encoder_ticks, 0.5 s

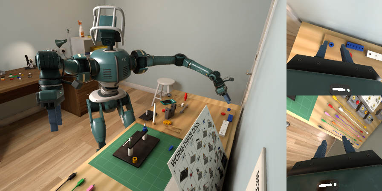R joints 118 33 -118 39 -71 86 -73, 638 -406 294, 26 -7 -96, 93 -25 27, 50. L joints 100 76 -115 62 -96 42 26, 526 696 89, 51 34 -79, 56 -83 0, 42. Torso joints 333. Base. Camera 1201 -393 637, -79 45 -42, 48 88 3
3395,2425,705,2489,1239,3031,1217,50,3181,2912,739,2748,952,2525,2349,42,333,0,0,2048

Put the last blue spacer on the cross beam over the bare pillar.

3395,2425,705,2489,1239,3031,1217,50,3149,2886,728,2717,925,2505,2433,42,333,0,0,2048
